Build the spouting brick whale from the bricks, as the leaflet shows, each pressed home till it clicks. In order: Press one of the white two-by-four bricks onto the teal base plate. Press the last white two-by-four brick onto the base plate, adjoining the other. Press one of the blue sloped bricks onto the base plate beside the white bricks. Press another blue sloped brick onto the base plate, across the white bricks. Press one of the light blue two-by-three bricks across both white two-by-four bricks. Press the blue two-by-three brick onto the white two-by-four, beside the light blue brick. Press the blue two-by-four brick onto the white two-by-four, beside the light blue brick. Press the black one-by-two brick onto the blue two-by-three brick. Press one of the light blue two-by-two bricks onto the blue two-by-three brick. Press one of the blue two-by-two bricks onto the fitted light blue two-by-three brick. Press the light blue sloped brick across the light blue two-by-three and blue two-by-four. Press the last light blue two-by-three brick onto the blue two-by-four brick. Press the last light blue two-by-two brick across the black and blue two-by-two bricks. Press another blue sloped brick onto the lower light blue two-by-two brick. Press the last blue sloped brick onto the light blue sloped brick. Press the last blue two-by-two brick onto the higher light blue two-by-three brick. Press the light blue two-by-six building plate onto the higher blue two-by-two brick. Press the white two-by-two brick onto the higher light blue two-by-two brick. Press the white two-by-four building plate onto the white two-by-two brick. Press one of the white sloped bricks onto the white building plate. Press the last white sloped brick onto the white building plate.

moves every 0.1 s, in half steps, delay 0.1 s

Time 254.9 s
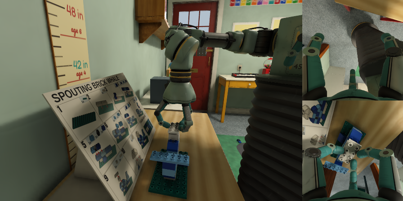C516 R522557363500600500597500477030t500469633i515511630m485511630e532483433 L592505327500600500447500585142t500582647i571459647m429459647e619464266

R504506502501500514500
R504508502503500516500
R504508502502500509500
R503508503
R501508504
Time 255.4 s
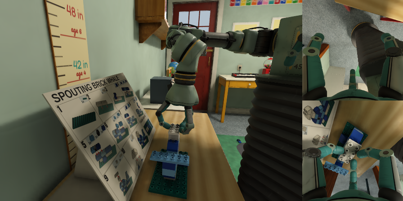C516 R522559363493600501597507477030t500469633i515511630m485511630e532483432 L592505326500600500447500585142t500582647i571459647m429459647e619464266

hold
hold
hold
R503504503502500506500t500508496i496494497m504495497
R504506502503500510500t500510495i494493495m507493495
R504508502504500515500t500511495i493492495
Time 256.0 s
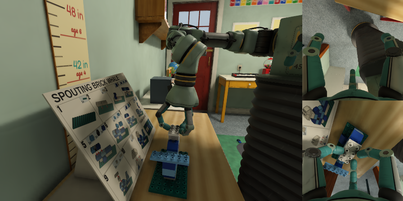C516 R522559363490599502597510477028t500469633i514511629m486511629e532483431 L592505326500600500447500585142t500582647i571459647m429459647e619464266

R504508502503500516500t500512495m506493495
R504508502i495493496
R504510502501500507500
R503514503502500509500
R503516503504498515500
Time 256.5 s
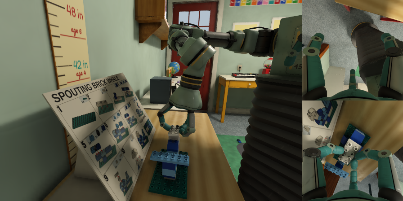C516 R522561363482598504596519477023t500468634i509510627m490510626e532482429 L592505327500600500447500585142t500582647i571459647m429459647e619464266

R503516503505498522500
R503518503505500522500i499495500m501495500
R501516504504500515500
Rt500509495i503497503m497497503
Rt500507496i506499504m494499504
